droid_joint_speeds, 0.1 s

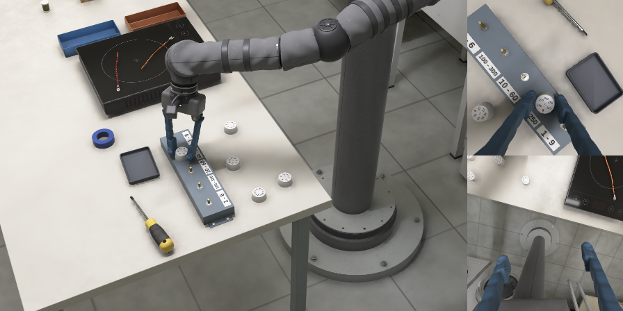R joints 115 34 -79 125 -100 120 -133, 327 -94 345, 0 0 -100, 11 -99 0, 124. L joints 80 -3 -90 44 -140 94 46, 704 -4 52, 24 10 -97, 41 -91 0, 33. Camera 1427 1086 1327, -45 -55 -71, -75 66 -4

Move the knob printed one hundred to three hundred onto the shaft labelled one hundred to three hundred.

[0.00, 0.00, 0.01, 0.01, 0.00, 0.00, 0.01, 0.00, 0.07, 0.04, 0.00, 0.09, 0.01, 0.08, 0.00, 1.00]
